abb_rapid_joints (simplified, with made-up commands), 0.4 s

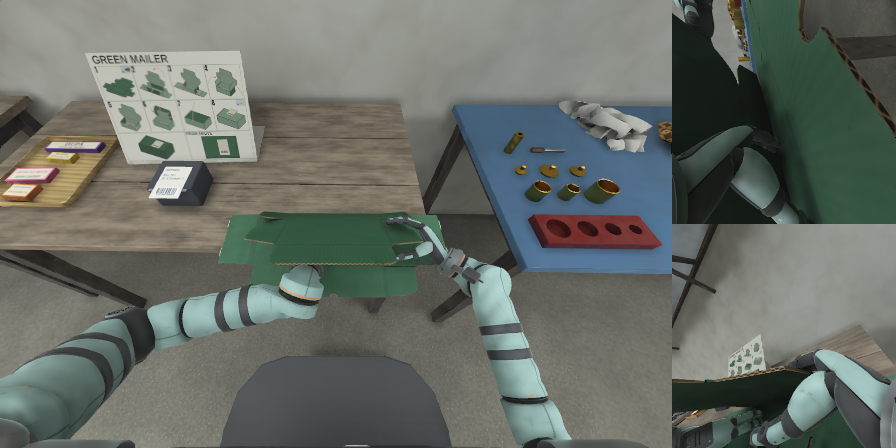R joints -1 15 0 107 114 -56 11, 419 -128 868, 3 99 -12, 98 -1 19, 70, tips 13 -2 104, 18 80 105, 3 80 105. L joints 35 29 -66 115 4 -94 44, 445 68 788, 61 47 -64, -64 77 -5, 81, tips 7 12 101, 14 -92 102, 3 -93 103. Torso joints 228. Base. Head 0 48. Camera 141 0 1340, 56 0 -83, 0 -100 0
T_ROB_R: MoveAbsJ [-1.1,14.8,-0.3,107.3,114.3,-55.9,10.8], v10, fine, tool0;
T_ROB_R: g_MoveTo 69.8;
T_ROB_R: Set_thumb [12.9,-2.3,104.4];
T_ROB_R: Set_index [18.1,80.1,105.2];
T_ROB_R: Set_middle [2.8,80.0,105.4];
T_ROB_L: MoveAbsJ [34.8,29.1,-66.2,114.7,3.8,-93.7,44.1], v10, fine, tool0;
T_ROB_L: g_MoveTo 80.6;
T_ROB_L: Set_thumb [6.8,11.6,101.3];
T_ROB_L: Set_index [14.5,-92.2,102.5];
T_ROB_L: Set_middle [2.9,-92.8,103.0];
Set_torso [228.4];
Set_base [0.0,0.0,0.0];
Set_head [0.0,48.0];

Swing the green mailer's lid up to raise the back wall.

T_ROB_R: MoveAbsJ [10.2,24.6,-4.5,107.2,102.6,-50.2,38.0], v200, fine, tool0;
T_ROB_R: g_MoveTo 68.5;
T_ROB_R: Set_thumb [12.8,-2.8,104.7];
T_ROB_R: Set_index [18.1,80.2,105.1];
T_ROB_R: Set_middle [3.2,77.6,105.5];
T_ROB_L: MoveAbsJ [34.7,29.1,-66.2,114.4,4.0,-93.5,44.2], v10, fine, tool0;
T_ROB_L: Set_thumb [12.7,13.9,101.2];
T_ROB_L: Set_index [17.5,-92.7,102.5];
